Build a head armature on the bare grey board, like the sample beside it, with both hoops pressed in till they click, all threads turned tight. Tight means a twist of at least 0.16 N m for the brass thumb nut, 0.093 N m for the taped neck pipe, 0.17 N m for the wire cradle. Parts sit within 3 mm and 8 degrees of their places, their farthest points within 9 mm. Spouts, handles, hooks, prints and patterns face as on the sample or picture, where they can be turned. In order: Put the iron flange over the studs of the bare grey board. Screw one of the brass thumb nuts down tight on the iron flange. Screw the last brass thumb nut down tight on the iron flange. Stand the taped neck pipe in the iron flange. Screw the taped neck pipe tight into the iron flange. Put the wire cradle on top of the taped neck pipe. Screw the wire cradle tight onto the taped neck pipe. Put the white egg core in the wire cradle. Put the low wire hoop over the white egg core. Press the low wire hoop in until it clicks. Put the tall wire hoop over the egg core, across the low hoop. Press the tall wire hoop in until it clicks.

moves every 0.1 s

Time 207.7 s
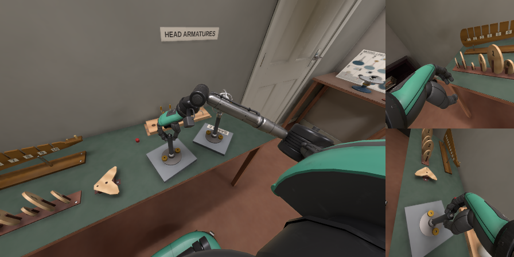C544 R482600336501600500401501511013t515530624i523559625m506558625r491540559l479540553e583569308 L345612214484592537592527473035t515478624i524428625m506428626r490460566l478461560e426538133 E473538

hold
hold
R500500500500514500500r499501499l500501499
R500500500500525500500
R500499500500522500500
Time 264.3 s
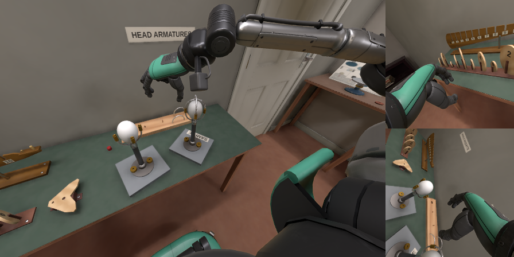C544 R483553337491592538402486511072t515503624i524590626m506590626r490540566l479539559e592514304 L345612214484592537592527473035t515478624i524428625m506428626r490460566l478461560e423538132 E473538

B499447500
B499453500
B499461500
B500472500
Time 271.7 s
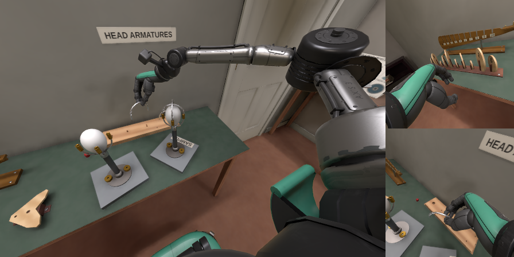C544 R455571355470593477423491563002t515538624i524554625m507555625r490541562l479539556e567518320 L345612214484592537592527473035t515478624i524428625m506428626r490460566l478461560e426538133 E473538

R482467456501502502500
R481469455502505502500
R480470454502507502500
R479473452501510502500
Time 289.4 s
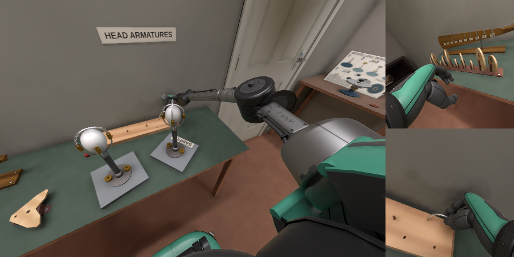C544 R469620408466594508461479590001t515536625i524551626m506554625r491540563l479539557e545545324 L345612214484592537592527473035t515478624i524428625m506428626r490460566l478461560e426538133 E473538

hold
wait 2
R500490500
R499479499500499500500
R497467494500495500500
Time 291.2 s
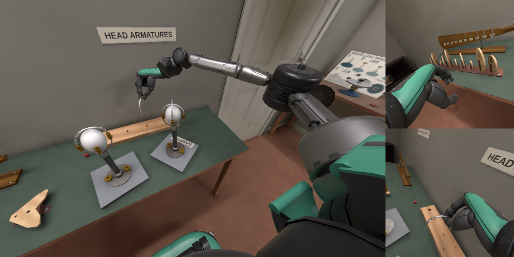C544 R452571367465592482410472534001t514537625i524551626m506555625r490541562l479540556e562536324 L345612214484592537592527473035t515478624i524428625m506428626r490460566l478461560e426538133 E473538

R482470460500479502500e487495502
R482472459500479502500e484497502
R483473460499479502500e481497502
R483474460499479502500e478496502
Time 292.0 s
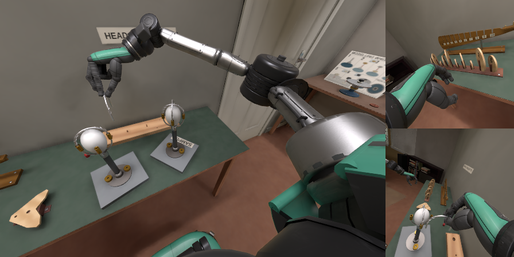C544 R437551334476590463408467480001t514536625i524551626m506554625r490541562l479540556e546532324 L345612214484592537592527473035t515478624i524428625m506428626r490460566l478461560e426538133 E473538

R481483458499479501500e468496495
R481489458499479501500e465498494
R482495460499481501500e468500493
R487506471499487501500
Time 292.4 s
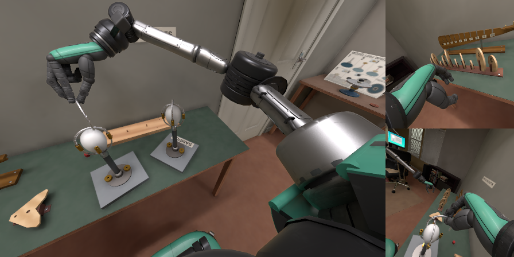C544 R431547317486589457417466456001t514537625i524551626m506554625r490541562l479540556e533531322 L345612214484592537592527473035t515478624i524428625m506428626r490460566l478461560e426538133 E473538

R493513485499493501500
R499512495
R501506499
hold
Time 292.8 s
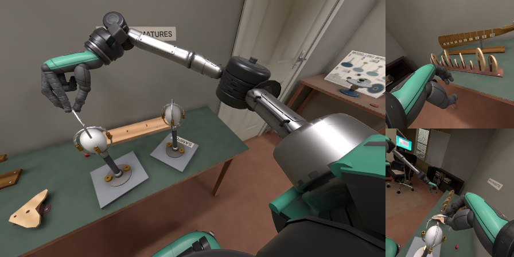C544 R430551314487588455419465453001t514537625i524551626m506554625r490541562l479540556e530533322 L345612214484592537592527473035t515478624i524428625m506428626r490460566l478461560e426538133 E473538

R500500500
hold
hold
hold
R500503500501505498500
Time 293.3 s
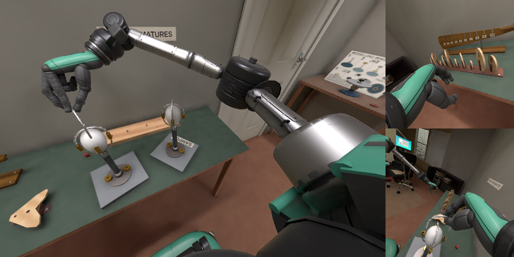C544 R430551315487589455419465453001t514537625i524551626m506554625r490541562l479540556e531533322 L345612214484592537592527473035t515478624i524428625m506428626r490460566l478461560e426538133 E473538

R500506500502509495500
R501509500502512494500
R501510499501511495500
R501512499501508497500
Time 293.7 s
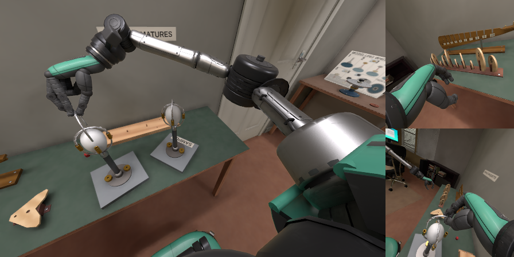C544 R430554315487590459411471465001t514537625i524551626m506554625r490541562l479540556e535532323 L345612214484592537592527473035t515478624i524428625m506428626r490460566l478461560e426538133 E473538

R500512500
R500508500
hold
hold
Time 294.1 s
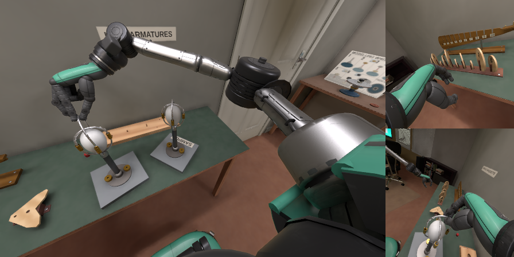C544 R430558315487591460410473467001t514537625i524551626m506554625r490541562l479540556e537533323 L345612214484592537592527473035t515478624i524428625m506428626r490460566l478461560e426538133 E473538

hold
hold
R500501500498498501500
R500503500497496502500e496503499
R500506500
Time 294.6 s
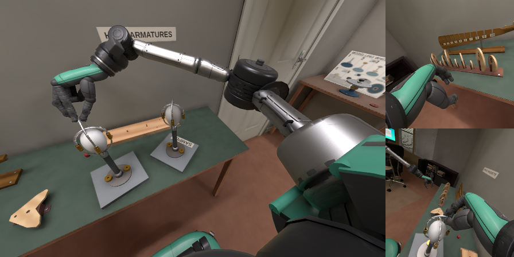C544 R430559314487589457411470465001t514537625i524551626m506554625r490541562l479540556e536535323 L345612214484592537592527473035t515478624i524428625m506428626r490460566l478461560e426538133 E473538

R500506500
R500507500
R500506500
R500506500
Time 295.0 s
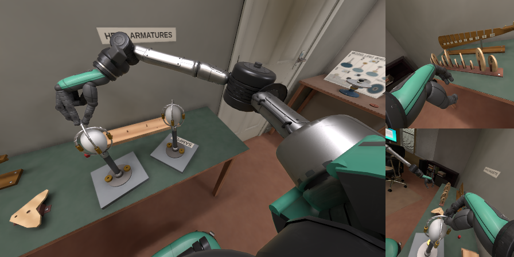C544 R429562314487589457411470465001t514537625i524551626m506554625r490541562l479540556e536536323 L345613214484592537592527473035t515478624i524428625m506428626r490460566l478461560e426538133 E473538

R500506500
R500504500
hold
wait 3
Rt501503499m500499499
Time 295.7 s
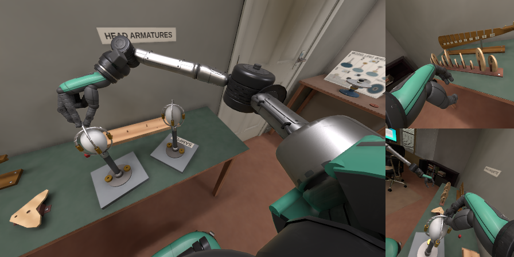C544 R429563314487589457411470465001t514537625i524551626m506554625r490541562l479540556e536537323 L345613214484592537592527473035t515478624i524428625m506428626r490460566l478461560e426538133 E473538

R501499500t499500500m500499500
R501495499503499501500t500499500m500501500
R502491498506497502500t500499500i500503501m500502500
R503492496510494503500t501498500i500505501m500503500
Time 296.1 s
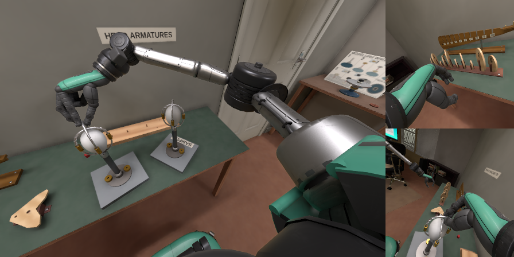C544 R430561314487591460412470462003t514534625i523550626m506555625r490541562l479540556e536536323 L345613214484592537592527473035t515478624i524428625m506428626r490460566l478461560e426538133 E473538

R504496495513492504500t501498500i501507502m500504500
R504498495515491505500t501495499i500510500m500506500r500500502l500500501
R504498495515491505500t501497499i500511500m500504500l500500502
R504498495513491505500t500500499i500509500r500499503e503492501
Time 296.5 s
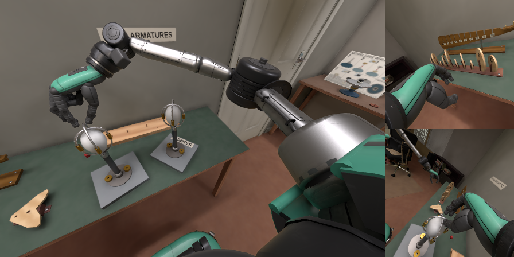C544 R431560313484596477419474447014t515531625i523559626m506561625r490541563l478540557e537533323 L345613214484592537592527473035t515478624i524428625m506428626r490460566l478461560e426538133 E473538

R504498496511492504500t500501500i500503499r500500502
R503499498507496503500r500500502l500499501
Rt500501500i500498499
Rr500500501
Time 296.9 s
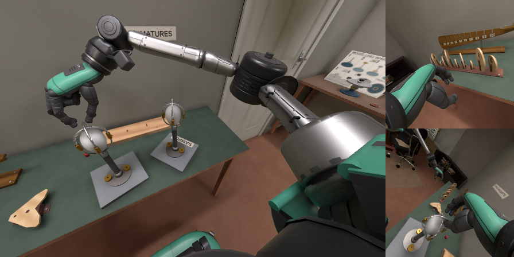C544 R432559312481597486424477439015t515532625i523562626m506561625r490540565l478540558e539531324 L345612214484592537592527473035t515478624i524428625m506428626r490460566l478461560e426538133 E473538

Rl501500501
Rl501500501
Rt500504500i500496500m500497500
R500500500t500505500i500494500m500495500
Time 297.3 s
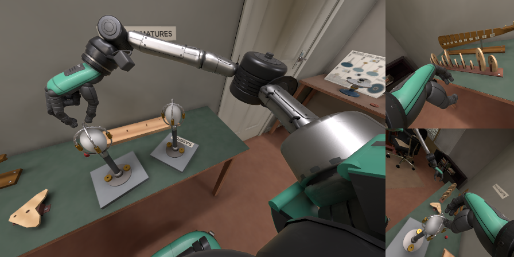C544 R432559312481597486424477439014t515532624i523561626m506561625r490540566l479539559e539531324 L345612214484592537592527473035t515478624i524428625m506428626r490460566l478461560e426538133 E473538

R500501500t500505500m500495500
R500502500t500505500i500494500m500495500
R500502500t500505500i500494500m500495500
R500502500t500505500m500495500
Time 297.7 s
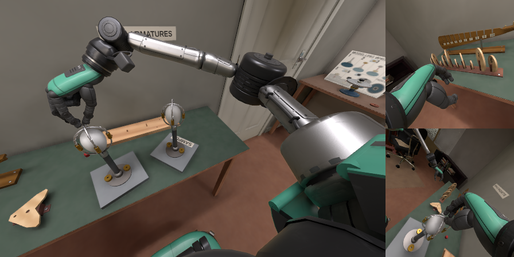C544 R432560312481597486424477439000t515539625i524554626m506554626r490540566l479539559e539531324 L345612214484592537592527473035t515478624i524428625m506428626r490460566l478461560e426538133 E473538

R500502500t500501499m500499499
R500504500t501512496i498493497m499494497r500500499l500500499
R500506499t503526488i497486494m499487493r500500497l500500497
R500507499t505534482i495482491m498483491
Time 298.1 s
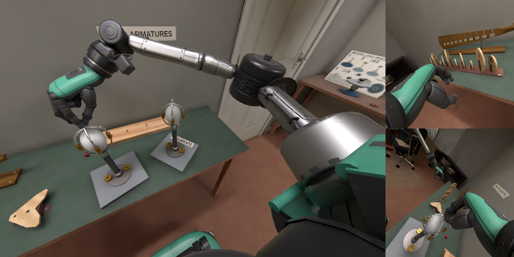C544 R432561312481597486424476439000t515543624i524550625m507552625r490540565l479539558e539532324 L345612214484592537592527473035t515478624i524428625m506428626r490460566l478461560e426538133 E473538

R500508500t505531483i495484492m498484491r500500497
R500510500t504530483r500500497l501501498
R499511500t505530483i494484492m497482489l501501498
R499511501t505528484i495485492m498483490r500500497l501501498
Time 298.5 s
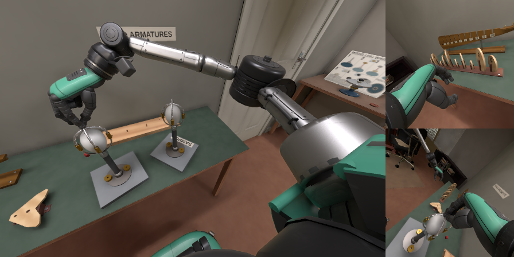C544 R432562312481597486425476439000t514546622i523548625m506552625r490540562l479540556e539533324 L345612214484592537592527473035t515478624i524428625m506428626r490460566l478461560e425538134 E473538

Rt505525487i496487494m499485492r500501497l500500498
Rt505526486i495486493m498485491l500500498
Rm498484491l500501498
Rt504522490i496488495m499487493r500501499
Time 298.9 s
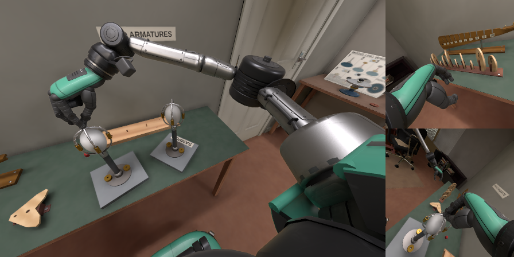C544 R432562312480597486424476439000t515546623i525548625m507552625r490541558l479541552e539533324 L345612214484592537592527473035t515478624i524428625m506428626r490460566l478461560e425538133 E473538

R500508500500499498500t503518492i495491496m498489494
R501503500t502515494i496492497m497490495r500501500l500499501
R500499500t503517492i498490495m497489494r500500501
R500497500t503512495i499492497m499491496l500499502
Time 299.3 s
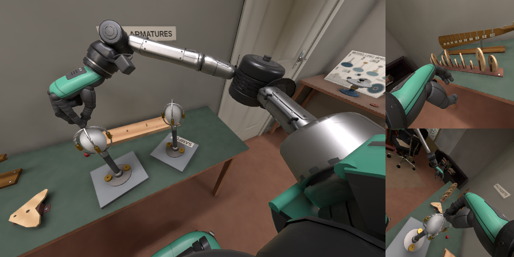C544 R432561312482597485425477439000t514546623i524548625m506552625r490542559l478540553e539532324 L345612214484592537592527473035t515478624i524428625m506428626r490460566l478461560e426538133 E473538

R500496500i498493497r500500502
Ri498495497
Rt502507498i498497498m500494497r500500501l501500501
R500500500r500499501
hold
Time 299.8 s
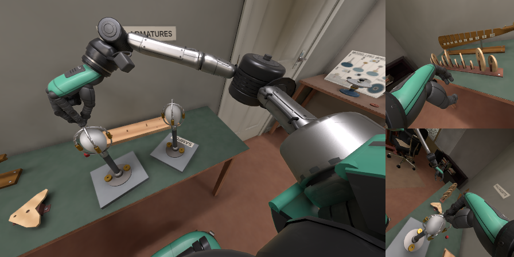C544 R432560312482597486425477439000t514544624i523547625m506551625r490541561l479540555e539532324 L345612214484592537592527473035t515478624i524428625m506428626r490460566l478461560e426538133 E473538

Rt503510497m500494497l500500501
Rt503511496i499497499
Ri500499500
Rt502505497i500502500m499498498r500500502l500499501
R500501500t501494499i501506500m499506499l501499503
